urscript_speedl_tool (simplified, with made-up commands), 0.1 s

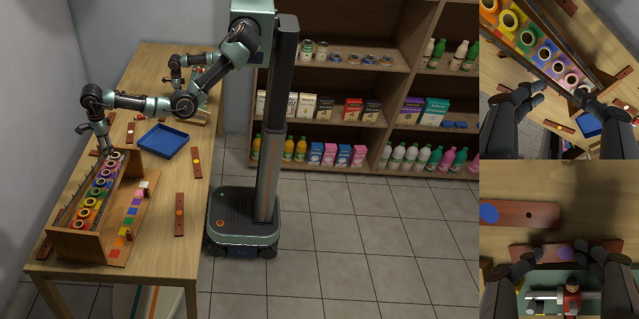R -297 1231 1858, 0 100 0, -2 0 100, 48, tips 0 -33 145, 12 31 146, -12 32 146. L -471 969 1093, 0 100 -1, -56 1 83, 45, tips 0 31 145, 12 -30 146, -12 -31 147. Base. Camera 1260, 4 67 74, 100 -5 0

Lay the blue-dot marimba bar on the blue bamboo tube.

right: speedl(in_tool([0.000, 0.000, 0.000, 0.00, 0.00, 0.00]), a=5)
right: rq_move(158)
right: set_thumb([0.000, 0.000, 0.000])
right: set_index([0.000, 0.000, 0.000])
right: set_middle([0.000, 0.000, 0.000])
left: speedl(in_tool([0.000, 0.000, 0.000, 0.00, 0.00, 0.00]), a=5)
left: rq_move(164)
left: set_thumb([0.000, 0.000, 0.000])
left: set_index([0.000, 0.000, 0.000])
left: set_middle([0.000, 0.000, 0.000])
set_base([0.000, 0.000, 0.00])
